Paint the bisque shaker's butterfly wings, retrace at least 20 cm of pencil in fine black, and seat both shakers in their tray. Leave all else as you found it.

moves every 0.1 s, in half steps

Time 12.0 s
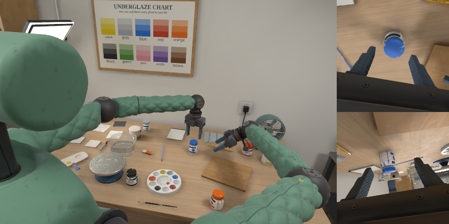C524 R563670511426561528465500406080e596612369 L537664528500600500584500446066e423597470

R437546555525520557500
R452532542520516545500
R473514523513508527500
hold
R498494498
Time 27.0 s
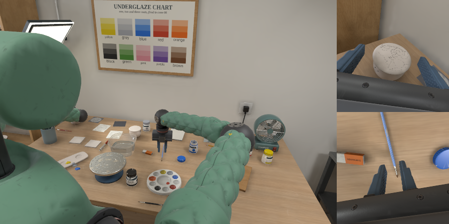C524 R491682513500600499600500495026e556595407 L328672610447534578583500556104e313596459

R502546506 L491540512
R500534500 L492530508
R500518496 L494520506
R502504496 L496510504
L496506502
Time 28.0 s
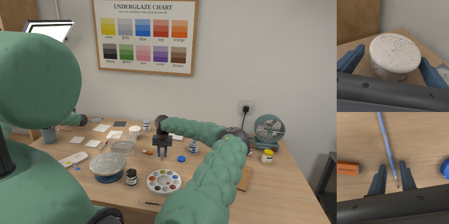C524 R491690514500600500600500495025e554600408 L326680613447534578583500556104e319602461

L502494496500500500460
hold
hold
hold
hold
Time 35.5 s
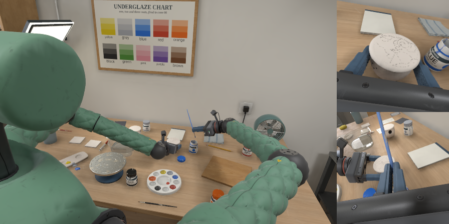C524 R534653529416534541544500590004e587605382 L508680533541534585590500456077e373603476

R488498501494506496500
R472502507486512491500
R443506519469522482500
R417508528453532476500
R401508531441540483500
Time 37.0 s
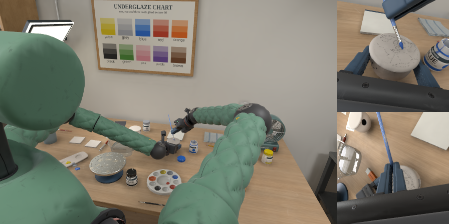C524 R505664539440571536577541549004e562575402 L508680533541534585590500456077e373603476

hold
hold
hold
R502500496
R500502496
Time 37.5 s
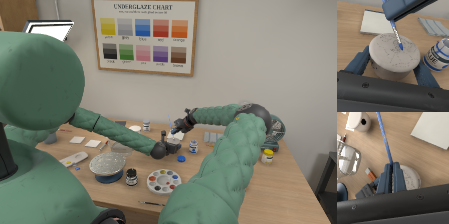C524 R505664539440571536577541549004e562576402 L508680533541534585590500456077e373603476

R500504498
R500502498
R500502496
R500500496
R498500496
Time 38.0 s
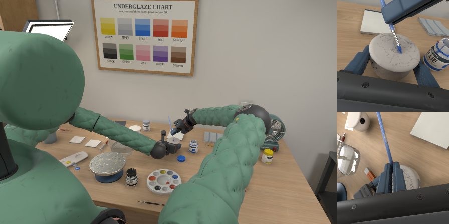C524 R505666539440571536577541549004e562577403 L508680533541534585590500456077e373603476

R494500494
R488500497
R488498499
R490498501
R492496500
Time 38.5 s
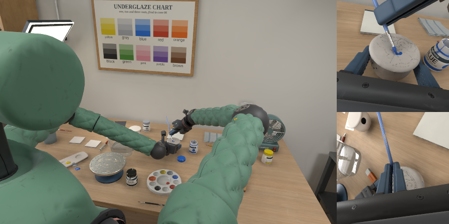C524 R502666539440571536577541549004e561577403 L508680533541534585590500456077e373603476

R492496498
R492496496
R490498495
R490498493
R494496492
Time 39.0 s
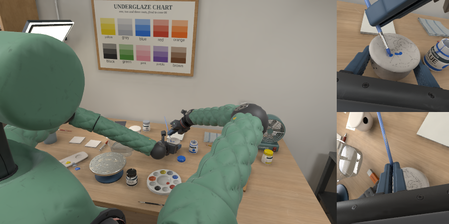C524 R500666538440571536577541549004e561576404 L508680533541534585590500456077e373603476

R498496494
R504498494
R506498494
R508496494
R508496492
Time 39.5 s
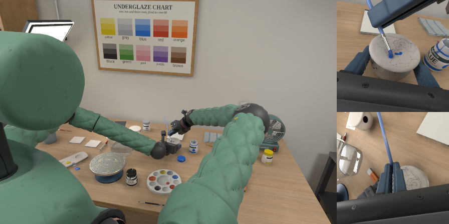C524 R500666537440571536577541549004e561576403 L508680533541534585590500456077e373603476

R504496492
R500496492
R496498490
R494498490
R494498490
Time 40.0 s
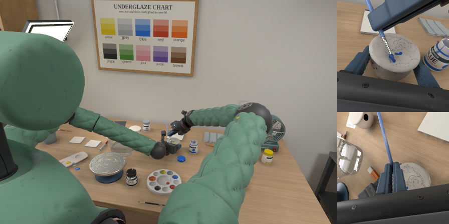C524 R500666536440571536577541549004e563575402 L508680533541534585590500456077e373603476

R494498490
R500498494
R504496496
R508496498
R512496497
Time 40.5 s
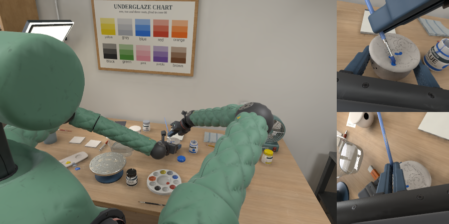C524 R500666535440571536577541549004e563574402 L508680533541534585590500456077e373603476

R512498497
R512498499
R510498499
R510496497
R508496494
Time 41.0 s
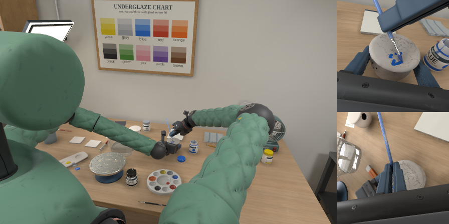C524 R503666535440571536577541549004e564575401 L508680533541534585590500456077e373603476

R508496492
R508498494
R508496496
R506494498
R504490498
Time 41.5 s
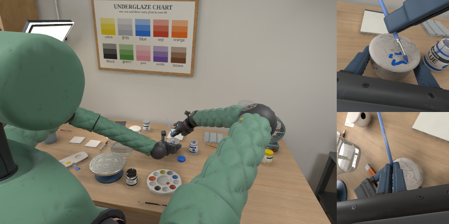C524 R505666534440571536577541549004e565575400 L508680533541534585590500456077e373603476

R502480498
R500470496
R500458496
R500452498
R500468498
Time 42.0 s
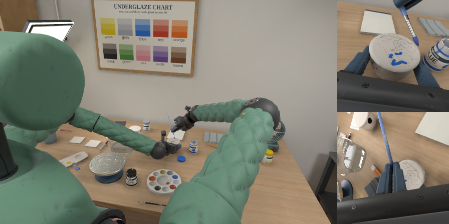C524 R505657534440571536577541549004e566569399 L508680533541534585590500456077e373603476

hold
hold
hold
hold
R512494495508494498500
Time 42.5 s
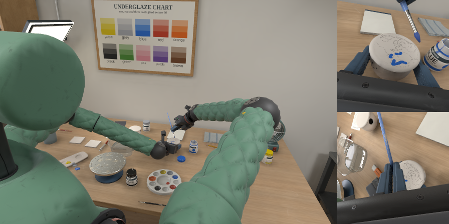C524 R505657534440571536577540549004e566569399 L508680533541534585590500456077e373603476

R528494493520486497500
R557492487540474498500
R585490484558462501500
R599490481565458511500
R599492479563460521500
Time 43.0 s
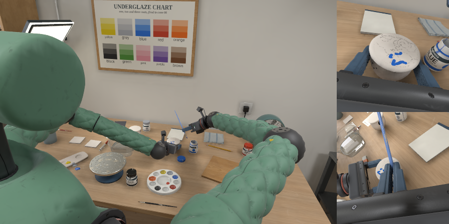C524 R524655531426550544556512582004e583589387 L508680533541534585590500456077e373603476

R581508480549468524500
R555526485533480520500
R526542491517490513500
R508552496
R498546498
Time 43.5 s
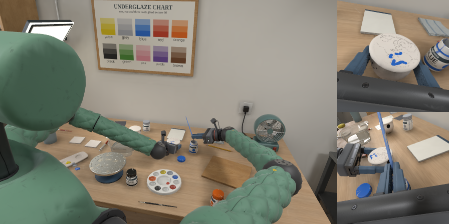C524 R534665529415531542544500590004e584614382 L508680532541534585590500456077e373603476

R498534498
R498516498
hold
R500490498
R500482498
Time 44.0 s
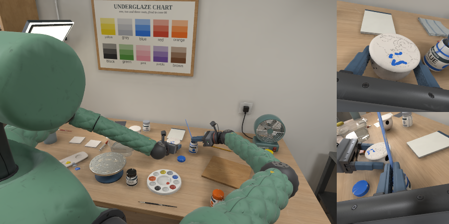C524 R534668529415531542544500590004e583617382 L508680532541534585590500456077e373603476

R500464498
R498448498e491476516
R490438501496502496500e493460518
R478436505490506491500
R447458515475516483500
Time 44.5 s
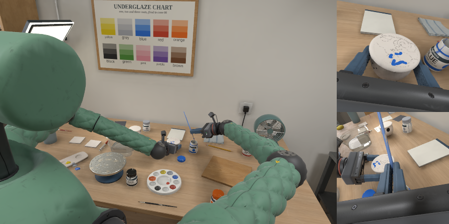C524 R531655530418538543548503588004e586606382 L508680532541534585590500457077e373603476

R417486526457530476500
R395504531443538479500
R393510531435542485500
R409514527440538495500
R431514519452532502500
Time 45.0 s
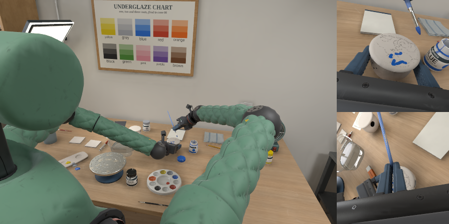C524 R506658538438569538574535557004e568576399 L508680533541534585590500456077e373603476

R458522508472520503500
R486524499490508503500
R500520496
R502514498
R500508498
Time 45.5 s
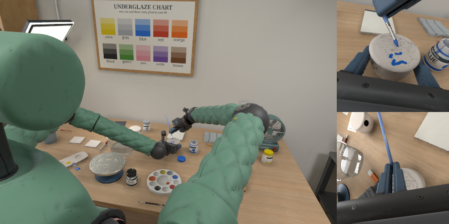C524 R502664539439571536577541549004e561576403 L508680533541534585590500456077e373603476

R500504496
R500502496
hold
hold
hold
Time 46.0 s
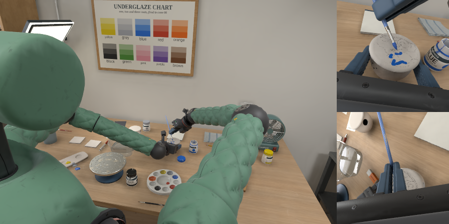C524 R502665539439571536577541549004e561577403 L508680533541534585590500456077e373603476

R500498496
R498502496
R498504496
R500504496
R502502498
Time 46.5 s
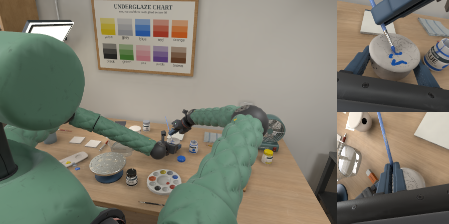C524 R502666539439571536577541549004e561577404 L508680533541534585590500456077e373603476

R500500498
R494498496
R490498497
R492496496
R498492496
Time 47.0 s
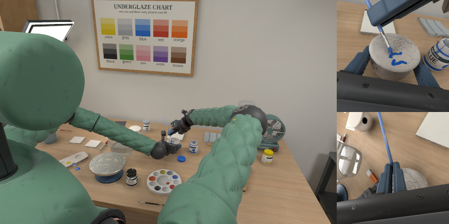C524 R500667539439571536577541549004e560577404 L508680533541534585590500456077e373603476

R500490492
R497492488
R499496490
R500500494
R500502498
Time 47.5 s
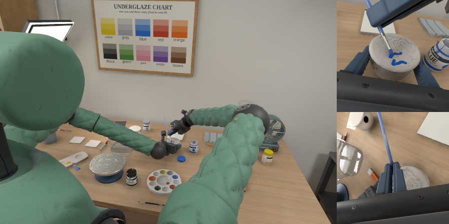C524 R500666538439571536577541549004e562576403 L508680533541534585590500456077e373603476

R500502498
R502498496
R504498494
R504498492
R500498492
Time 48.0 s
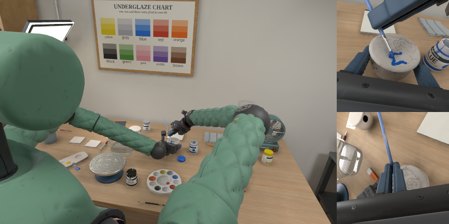C524 R500667537439571536577541549004e562576403 L508680533541534585590500456077e373603476

R500494494
R500492496
R508492494
R515492487
R519494485
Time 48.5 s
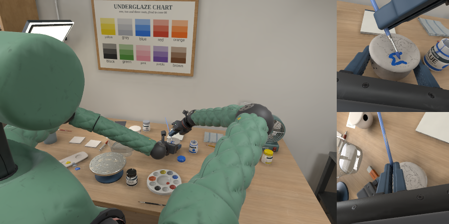C524 R502666535439571536577541549004e564575402 L508680533541534585590500456077e373603476

R517496487
R512500491
R506500496
R500502498
hold
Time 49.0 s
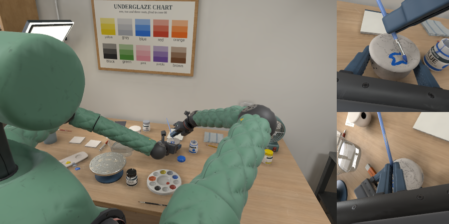C524 R504667534439571536577541549004e565576401 L508680533541534585590500456077e373603476

R504498498
R508498500
R512498501
R510498501
R508498504
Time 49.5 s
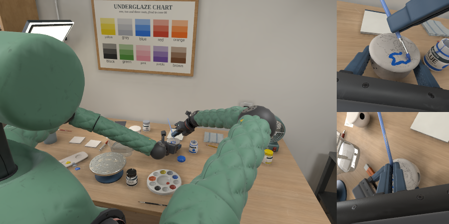C524 R506667535439571536577541549004e566577401 L508680533541534585590500456077e373603476

R506498504
R502498506
R500496506
R496496506
R494496508
